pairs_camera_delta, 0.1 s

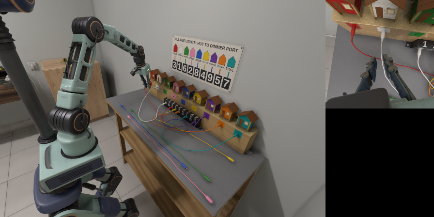R -115 -172 1131, 15 64 75, 88 26 -40, 21. Base. Camera 598, 2 -85 -53

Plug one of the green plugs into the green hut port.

position x=-15 y=+13 z=-16 rotation rx=-0.3 ry=-7.6 rz=-4.2 | base forward=+0 left=+0 turn_left=+0.0
